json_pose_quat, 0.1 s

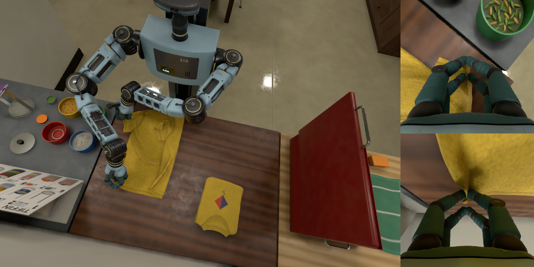R 645 -169 820, 54 -4 -84, 1 100 -4, 0, tips 18 -8 132, 19 7 132, -19 3 131, -19 -7 132. L 311 -256 842, 21 -38 -90, -78 -62 8, 0, tips 19 4 131, 19 -5 133, -19 -9 132, -19 8 133. Base. Camera 711 149 1783, -39 2 -92, -19 98 10
{"right": {"position": [0.645, -0.169, 0.820], "rotation": [0.282, -0.003, 0.959, -0.022], "gripper": 0.000, "thumb": [0.018, -0.008, 0.132], "index": [0.019, 0.007, 0.132], "middle": [-0.019, 0.003, 0.131], "ring": [-0.019, -0.007, 0.132]}, "left": {"position": [0.311, -0.256, 0.842], "rotation": [0.131, 0.880, -0.418, 0.184], "gripper": 0.000, "thumb": [0.019, 0.004, 0.131], "index": [0.019, -0.005, 0.133], "middle": [-0.019, -0.009, 0.132], "ring": [-0.019, 0.008, 0.133]}, "base": [0.000, 0.000, 0.000]}

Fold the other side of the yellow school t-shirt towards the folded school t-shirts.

{"right": {"position": [0.645, -0.162, 0.830], "rotation": [0.282, -0.006, 0.959, -0.034], "thumb": [0.018, 0.019, 0.114], "index": [0.019, -0.031, 0.102], "middle": [-0.019, -0.033, 0.101], "ring": [-0.019, 0.030, 0.103]}, "left": {"position": [0.314, -0.237, 0.865], "rotation": [0.133, 0.915, -0.348, 0.152], "thumb": [0.019, -0.023, 0.114], "index": [0.019, 0.036, 0.100], "middle": [-0.019, 0.031, 0.103], "ring": [-0.019, -0.032, 0.102]}}
